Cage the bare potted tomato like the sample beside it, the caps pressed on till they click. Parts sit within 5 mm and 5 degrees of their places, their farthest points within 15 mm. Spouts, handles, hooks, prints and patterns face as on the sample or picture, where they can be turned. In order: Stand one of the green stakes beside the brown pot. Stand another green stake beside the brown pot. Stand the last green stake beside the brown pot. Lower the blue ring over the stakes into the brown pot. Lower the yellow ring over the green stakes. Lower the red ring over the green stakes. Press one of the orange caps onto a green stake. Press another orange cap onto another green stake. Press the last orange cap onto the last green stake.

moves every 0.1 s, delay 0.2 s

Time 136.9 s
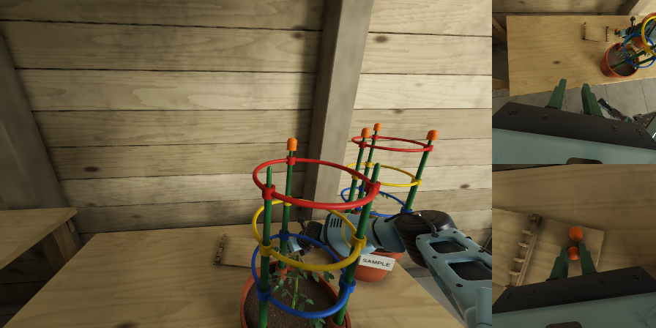C520 R551662411481582554595500533021e597574329 L424534276513582556597500477030e382544202 E460519

R505464488500498500500
R507457481500497500500
R510451474500496500500
R511448469500496501500
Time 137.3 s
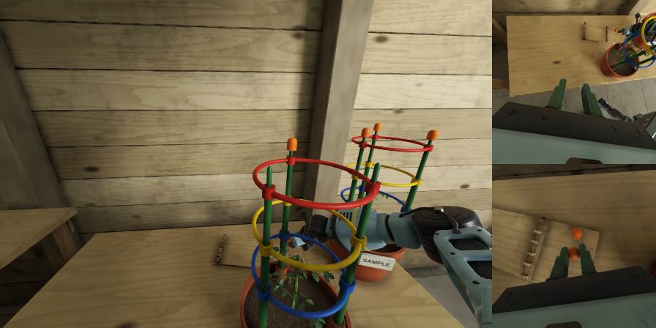C520 R552650407481582554594500534021e603569326 L424534276513582556597500477030e382544202 E460519

R512448466499495501500
R512448465499495501500
R512449465500495501500e529487464
R512449465500494500500e526490462
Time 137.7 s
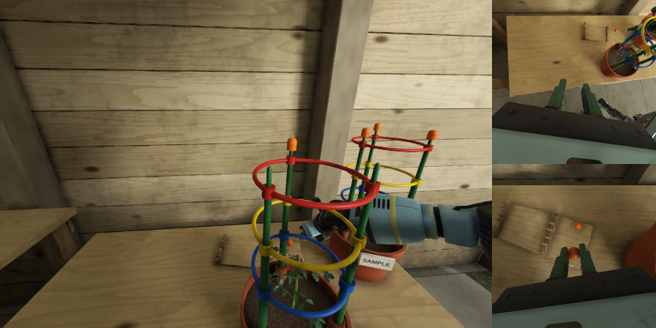C520 R557628394476581553592500540021e618559314 L424534276513582556597500477030e382544202 E460519

R512449465499494500500
R512449465499494500500
R511447466500494501500
R511448467500495501500e514497466
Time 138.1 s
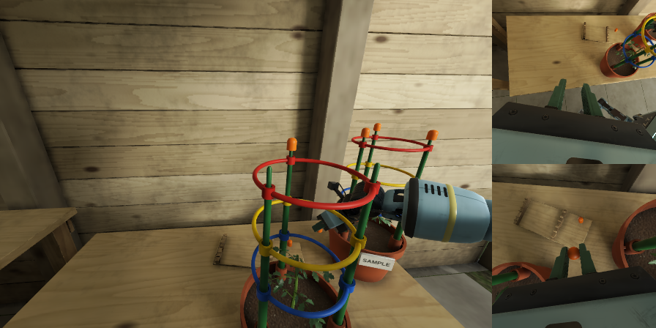C520 R562605378472581551588500547021e630553297 L424534276513582556597500477030e382544202 E460519

R512448467500495500500e511500469
R512446468499495500500e508501475
R511445469499494500500
R510444472500494500500
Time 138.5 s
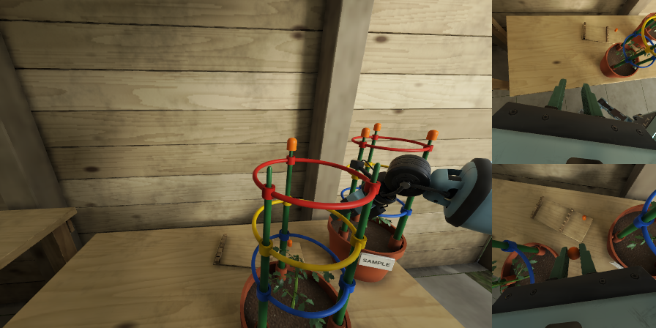C520 R568582363468581549584500554021e636551282 L424534276513582556597500477030e382544202 E460519

R510443474500495500500
R509443475500495500500e499498503
R505442476500494499500e496497515
R501442477500493499500
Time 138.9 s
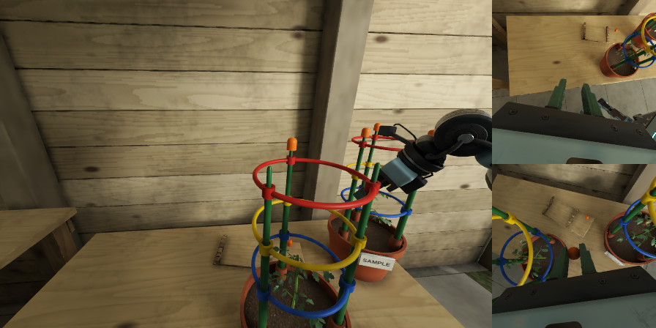C520 R572558351465581547580500560021e638550276 L424534276513582556597500477030e382544202 E460519

R495447477500492500500
R489455477500491500500
R482461476499489500500e489480521
R471467472499485500500e489476516
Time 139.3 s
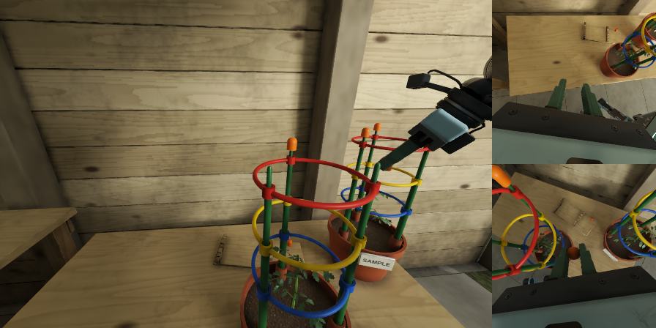C520 R572535340461581544573499568021e635547283 L424534276513582556597500477030e382544202 E460519

R465472467499483500500e491470504
R463480467499483501500e494470494
R466488469499485501500
R476499478499489501500
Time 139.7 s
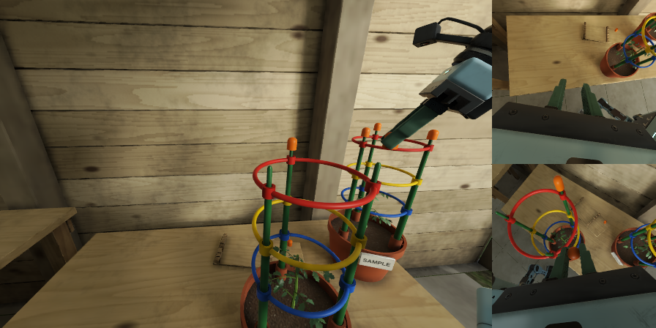C520 R560521327454582534557498582021e631537289 L424534276513582556597500477030e382544202 E460519

R486507487499493501500
R493507494
R497503497500498501500
hold
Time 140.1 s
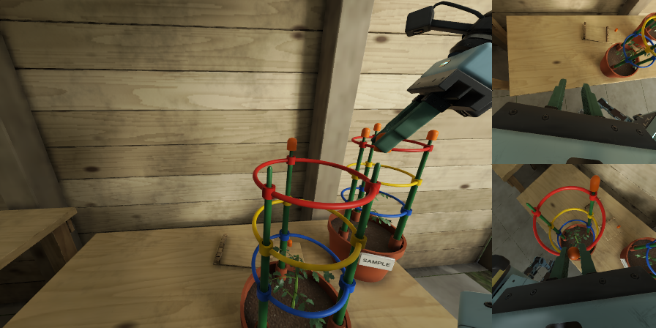C520 R550521319449582526544499590021e629532289 L424534276513582556597500477030e382544202 E460519

hold
hold
R499504499
R499507498
R499509498
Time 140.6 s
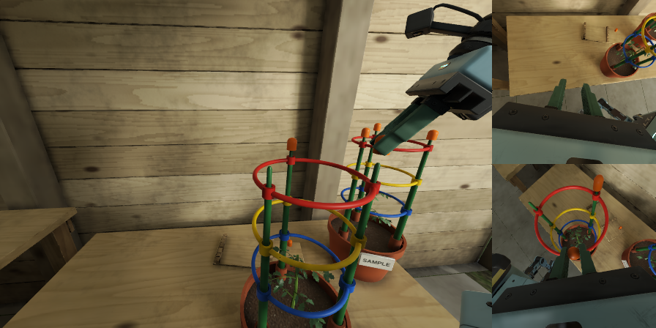C520 R550522319448582525543499590021e629533289 L424534276513582556597500477030e382544202 E460519

R500510499
R500511500
R500512501
R500511500
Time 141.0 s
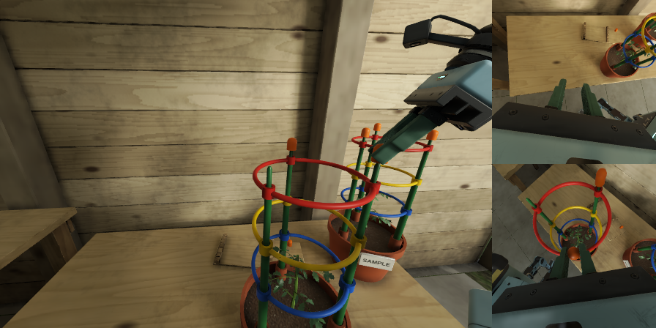C520 R549526318448582525543499590021e630536291 L424534276513582556597500477030e382544202 E460519

R499509500499500499500
R499505500
hold
hold
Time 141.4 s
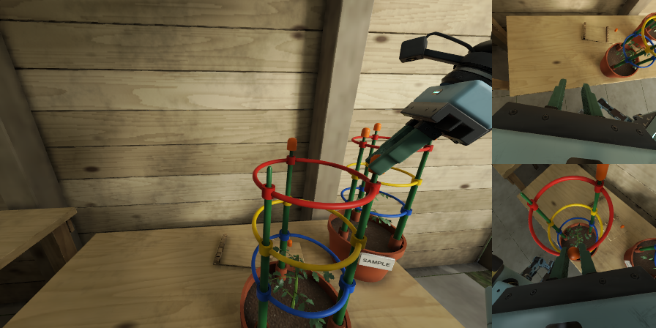C520 R549529318448581525543500590021e630540293 L424534276513582556597500477030e382544202 E460519

R499507501
R499509502
R499512502499500498500
R498513502
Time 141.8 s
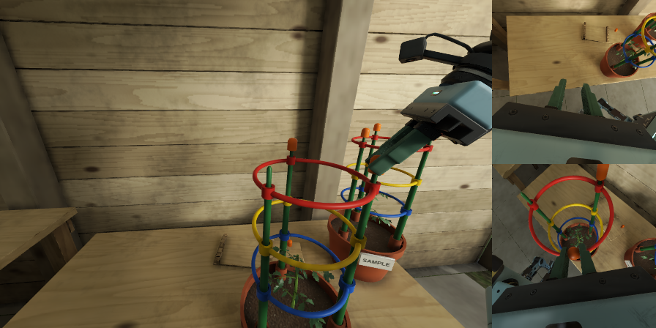C520 R549529318448581525543500590021e630540293 L424534276513582556597500477030e382544203 E460519

R498514502498500497500
R497515503
R497516503
hold
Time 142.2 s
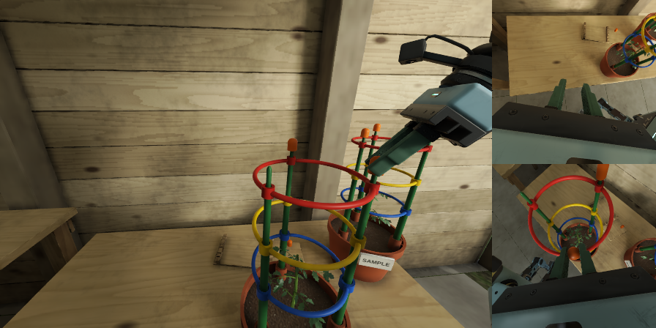C520 R549530319448581526544499590021e631541293 L424534276513581557597500477030e382544203 E460519

hold
R499511503498500498500
R500507503498500499500
R500505503
R500502501499500500500
hold
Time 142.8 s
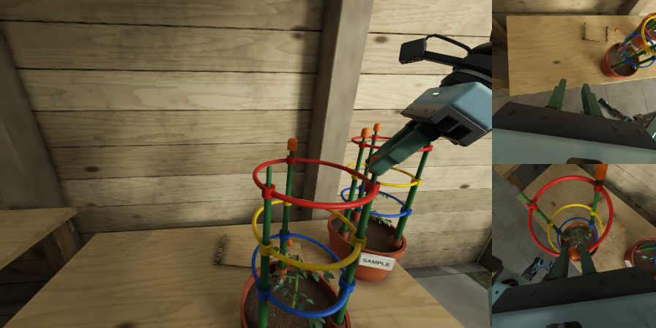C520 R550530318448581526544500590021e630541293 L424534276513582556597500477030e382544203 E460519

R500501500500500500523
hold
hold
hold
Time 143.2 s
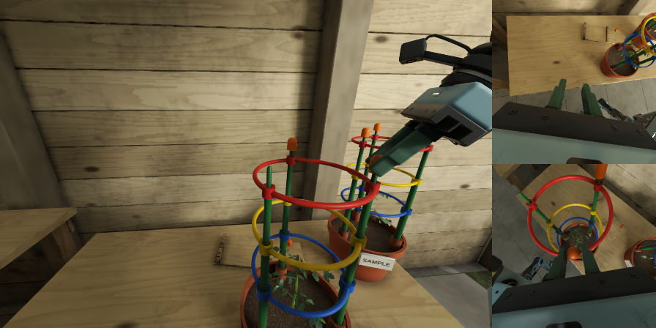C520 R550530318448581526544500590035e630541292 L424534276513582556597500477030e382544202 E460519

R501498500
R506491499
R513484500499501500500
R521481511498504501500
